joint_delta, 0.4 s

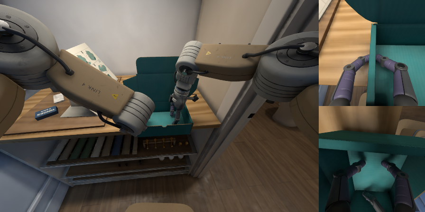R joints 115 -5 -118 57 -67 37 -31, 494 -60 23, 1 15 -99, -99 -12 -3, 38, tips 0 -24 146, 0 31 149. L joints 122 -8 -123 109 -75 -24 -55, 493 112 23, 72 13 -68, 16 -99 -2, 5, tips 0 15 144, 0 -6 146. Torso joints 355. Base. Head 1 40. Camera 124 2 413, 76 1 -65, 2 -100 0

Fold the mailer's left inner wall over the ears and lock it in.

R500500501501499499501505i500505501 L500499499500500499501495t500496499i500511495 B500500500 E499500
